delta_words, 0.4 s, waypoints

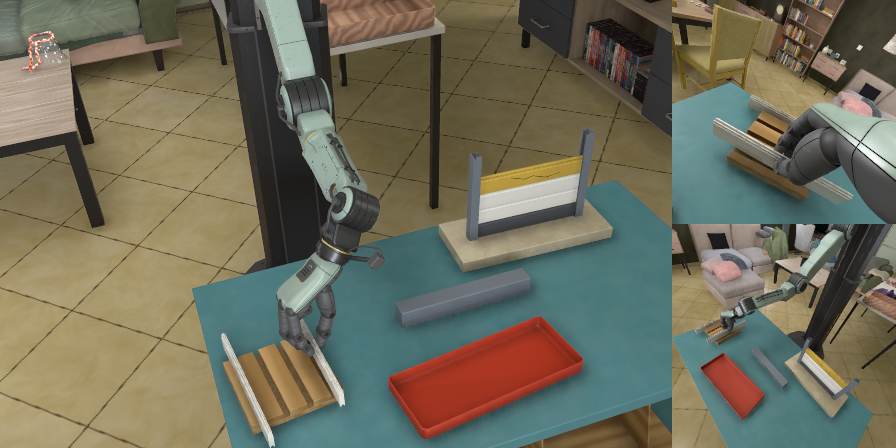R -112 1025 988, 5 98 -19, -91 -3 -41, 4, tips 20 44 148, 30 68 150, 8 67 150, -14 52 67. Camera 1900, -4 61 79, 100 7 0

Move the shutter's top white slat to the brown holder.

R left 2 down 2 near 2 tipaway 0 close 4t501520493i498490496m499488494r500500500
